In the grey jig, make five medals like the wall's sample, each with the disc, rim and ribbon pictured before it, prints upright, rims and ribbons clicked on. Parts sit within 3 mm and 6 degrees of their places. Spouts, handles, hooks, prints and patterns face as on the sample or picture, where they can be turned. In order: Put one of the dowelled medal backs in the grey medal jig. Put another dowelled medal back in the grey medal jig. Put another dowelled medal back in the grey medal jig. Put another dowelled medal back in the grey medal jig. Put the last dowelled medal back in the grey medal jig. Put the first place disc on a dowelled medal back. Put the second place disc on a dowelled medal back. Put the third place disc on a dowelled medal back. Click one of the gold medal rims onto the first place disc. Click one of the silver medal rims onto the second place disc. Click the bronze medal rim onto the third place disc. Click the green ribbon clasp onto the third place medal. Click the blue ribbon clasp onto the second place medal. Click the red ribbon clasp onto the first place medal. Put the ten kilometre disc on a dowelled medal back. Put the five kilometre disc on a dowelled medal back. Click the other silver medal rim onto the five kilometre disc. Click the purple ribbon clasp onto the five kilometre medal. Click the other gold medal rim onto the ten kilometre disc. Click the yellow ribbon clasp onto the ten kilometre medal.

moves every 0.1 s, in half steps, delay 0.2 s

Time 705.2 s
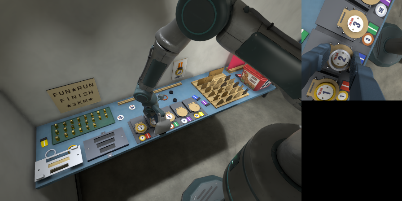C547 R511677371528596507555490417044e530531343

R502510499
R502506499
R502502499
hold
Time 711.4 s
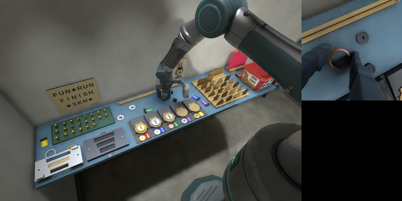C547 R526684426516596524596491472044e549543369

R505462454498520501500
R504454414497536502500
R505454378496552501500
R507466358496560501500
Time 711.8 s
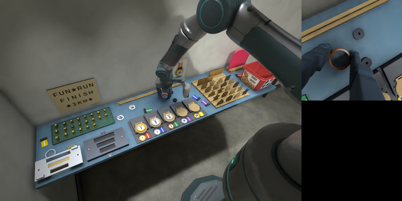C547 R527678420518596522592491463044e548534364

R508486356497562500500
R505502368499556498500
R502512388499548496500
R501514426500532497500
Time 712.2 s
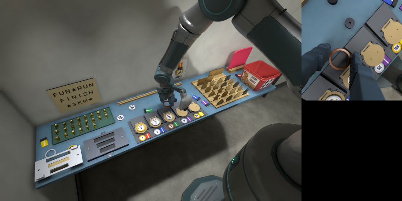C547 R528673396523596514574492433044e544526356

R502514460500516497500
R503508485500506500500
R502504496
hold
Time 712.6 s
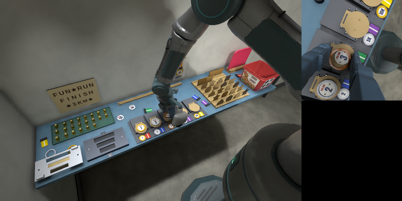C547 R529676380529595508555491417044e538527351

hold
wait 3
R503498500
hold
hold
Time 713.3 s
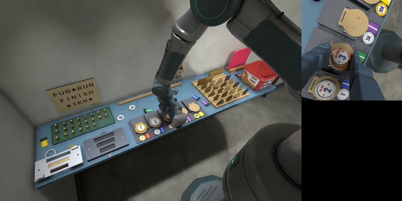C547 R529676380528596508555491417044e539527351

hold
R507502500
R510506500
R507510500
R503510500
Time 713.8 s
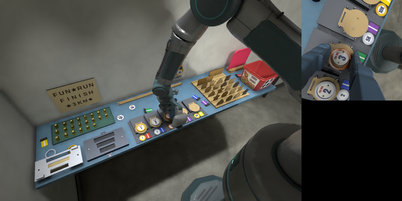C547 R529677380528596508555491417044e539527351

R502512499
R502510499
R503504498
R503500498
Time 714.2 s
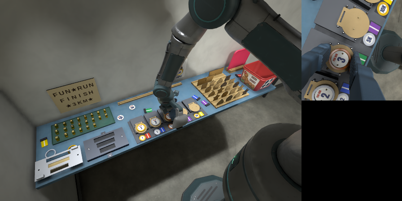C547 R530679380528596508555491417044e538529352

R503498498
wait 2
R503498498500500500510
R503498498500500500507
hold
R502498499
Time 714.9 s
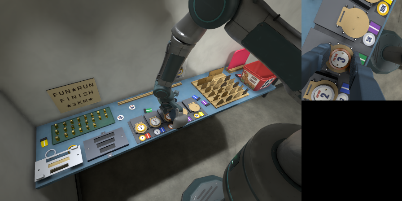C547 R530679380528596508555491417044e538529352

hold
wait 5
R502496499
R503488498
R505482496
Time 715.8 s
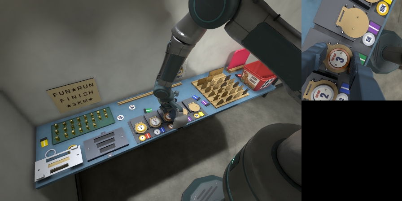C547 R530679380528596508555491417051e538529352

R503478498
R502482499
hold
hold
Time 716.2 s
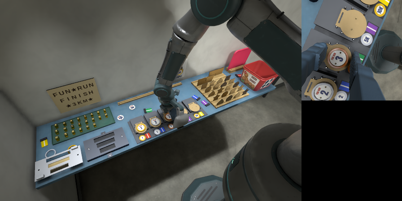C547 R530677379528596508555491417051e539526351

hold
R492494503500502500487
R480492510503508500500
R461492522506514501500
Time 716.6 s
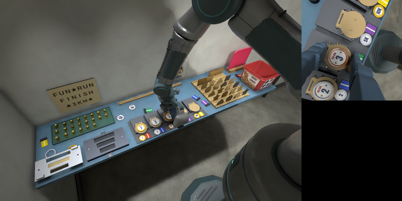C547 R530676379528596508555491417051e539526351

R446496531508520501500
R432496539510526503500
R429498542510528503500
R424500543509528506500
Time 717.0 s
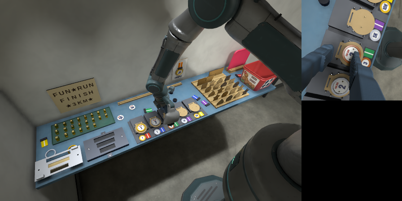C547 R521675384529595509545494411038e537528351

R426504542508528507500
R435512537508526507500
R450518531505520506500
R469520519504512505500
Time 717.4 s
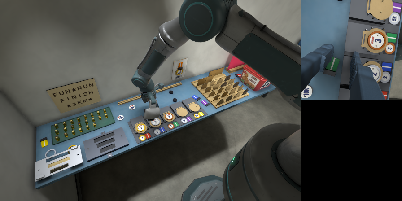C547 R506675393528596508526501403038e534536351

R486516508
hold
R500502500
hold
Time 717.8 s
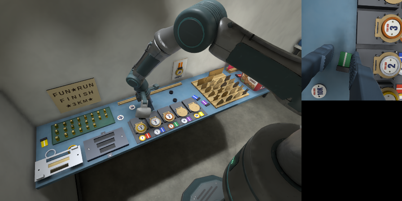C547 R500680396527596508519503402038e531544353

R503498500
hold
hold
R500502513500502500500
R499508526
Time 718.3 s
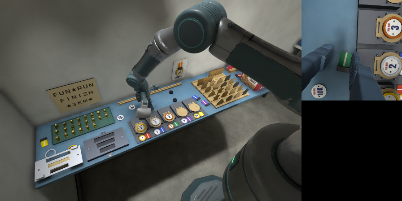C547 R500680396526596508519503402038e531545353

R499514526
R499514516
R501512504
R501510502
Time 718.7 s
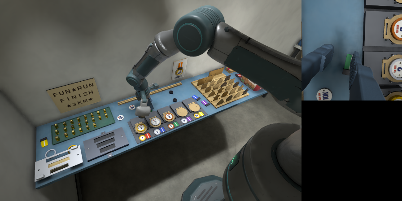C547 R499682401527596508518503402038e532548355

R501504502
R502504503
R503504510
R506504518
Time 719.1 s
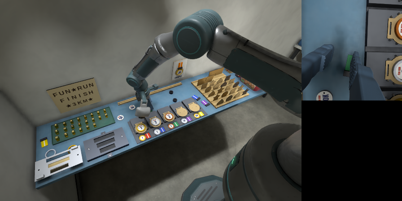C547 R499683401526596508518503402038e532551355

R505504524
R507504525
hold
R505504506
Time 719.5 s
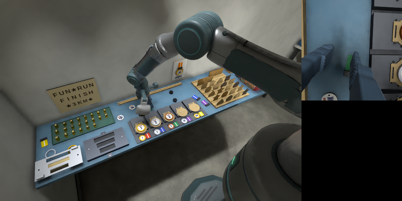C547 R499683405526596508518503402038e532552357

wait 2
R504494499
R503486498
R499478496498500504500
R494476492493498510500
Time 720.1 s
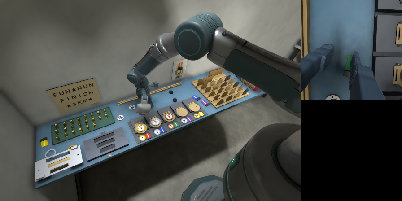C547 R500683406526596508518503402038e533553358

R492480483485496519500
R489484476478494527500
R490490470479494529500
R492496473484494525500
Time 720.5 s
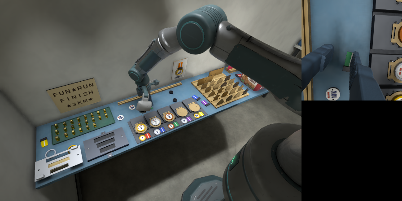C547 R499680405520598503519499402038e535548358

R495502481489496516500
R497502490494498509500
hold
hold
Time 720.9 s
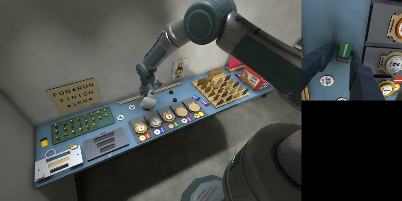C547 R497679400504600492524491403038e539543361

hold
R502508499498500501500
R500520500
R503524500
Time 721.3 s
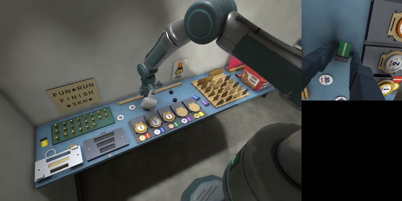C547 R497680399502600491525491403038e539543361

R502520499500502500500
hold
R502502499
hold
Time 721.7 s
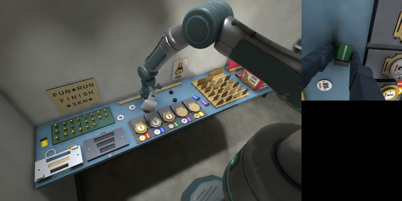C547 R497685399502600490524490403038e539547362

R502498499
hold
R502498499500500500484
R502498499
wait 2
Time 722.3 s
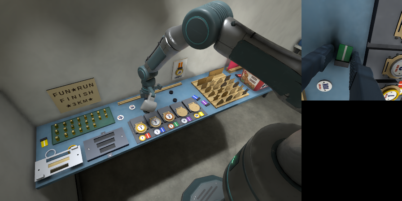C547 R497685399502600490524490403038e539548362

hold
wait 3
R502488499
R502478499500498500500
R506470498501488502500
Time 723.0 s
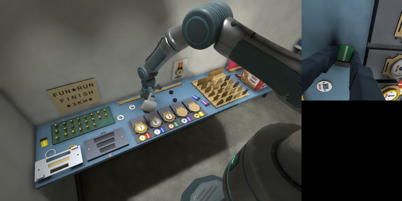C547 R497685399502600490524490403029e539548362

R515468496503472500500
R529472495503446500500
R539476495504424499500
R548484494504412499500
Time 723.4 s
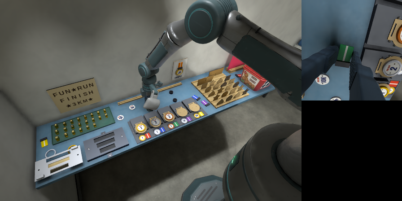C547 R498679399503600492536491407029e540543361

R550490492503406498500
R550496492500402497500
R550496492500402497500
R550496492500402497500
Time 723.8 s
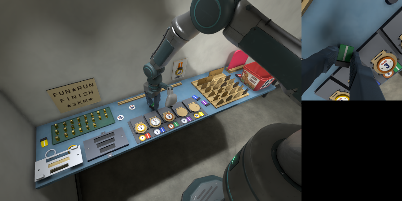C547 R509677398507600498589493454029e543535360

R547494492500404497500
R542498493499412496500
R536498495499426496500
R526502495498450497500
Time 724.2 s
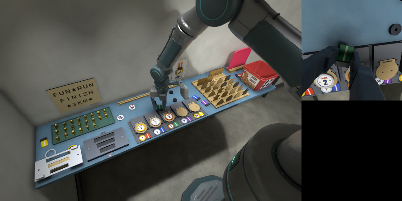C547 R517677397508600502599491512029e545531360

R515502496499474498500
hold
hold
R500498497500500500500
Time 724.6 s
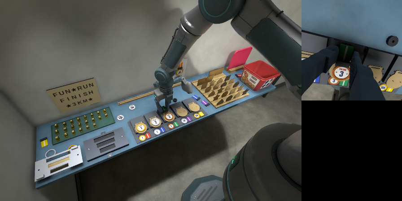C547 R521677396509599504590490542029e546529360

hold
hold
R506504501501502502500
R511508504501504502500
R508510504
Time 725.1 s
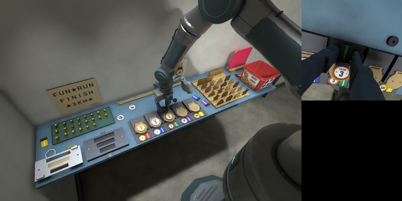C547 R521678396509599504590490542029e546529360

R504506502
R500508500
R500508500
R502502499
